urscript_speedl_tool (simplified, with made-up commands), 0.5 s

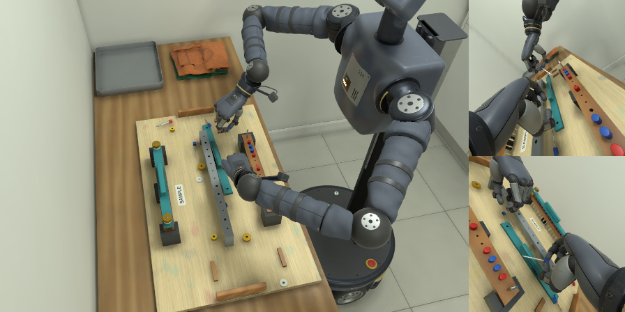R -13 1012 1021, -15 99 -3, -76 -13 -64, 1, tips 18 35 106, 19 56 108, 6 45 63, -10 43 56, -22 42 50. L 24 1034 850, -11 93 34, 23 36 -90, 9, tips 17 -30 107, 18 -64 108, 6 -43 74, -10 -40 66, -21 -40 59. Base. Camera 1143, 1 75 67, 100 -1 0

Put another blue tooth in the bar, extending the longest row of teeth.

right: speedl(in_tool([0.159, 0.010, -0.094, -0.15, -0.98, -0.36]), a=5)
right: rq_move(255)
right: set_thumb([0.002, 0.000, -0.001])
right: set_index([0.000, 0.000, 0.000])
right: set_middle([0.000, 0.000, 0.000])
right: set_ring([0.000, 0.000, 0.000])
right: set_little([0.000, 0.000, 0.000])
left: speedl(in_tool([0.000, 0.000, 0.000, 0.00, 0.00, 0.00]), a=5)
left: rq_move(232)
left: set_thumb([0.000, 0.000, 0.000])
left: set_index([0.000, 0.000, 0.000])
left: set_middle([0.000, 0.000, 0.000])
left: set_ring([0.000, 0.000, 0.000])
left: set_little([0.000, 0.000, 0.000])
set_base([0.000, 0.000, 0.000])
